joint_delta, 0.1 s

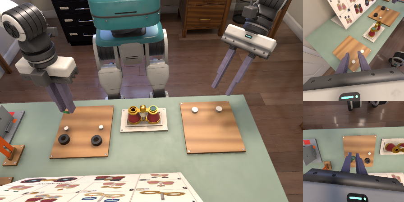R joints 98 41 -103 99 -88 80 -108, 489 -196 94, 6 -1 -100, 26 97 1, 17. L joints 74 77 -81 113 -85 49 -17, 496 265 117, 41 -46 -79, -74 -67 0, 34. Torso joints 342. Base. Camera 890 24 559, -64 5 -76, 11 99 -3

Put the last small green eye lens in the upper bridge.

R491438527394593546577498
